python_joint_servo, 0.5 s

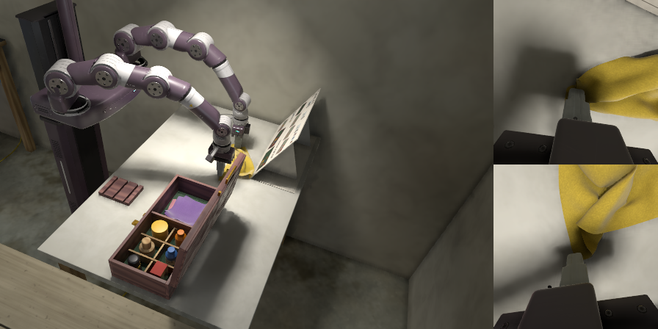R joints -18 73 11 46 0 48 -76, 582 -18 39, 3 0 -100, 100 7 3, 0. L joints 2 71 9 63 0 36 7, 569 210 14, 2 0 -100, 17 -99 1, 0. Torso joints 764. Base. Camera 972 -1059 1060, -20 73 -66, 93 35 11
right.servo_j([-0.320, 1.279, 0.199, 0.800, -0.007, 0.835, -1.320])
right.gripper.move(0.000)
left.servo_j([0.043, 1.236, 0.156, 1.103, 0.005, 0.627, 0.126])
left.gripper.move(0.000)
torso.move(0.764)
base.move(0.000, 0.000, 0.000)

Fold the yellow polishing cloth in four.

right.servo_j([-0.316, 1.368, 0.165, 0.727, 0.000, 0.867, -1.330])
right.gripper.move(0.001)
left.servo_j([0.043, 1.248, 0.155, 1.095, 0.001, 0.633, 0.129])
left.gripper.move(0.003)
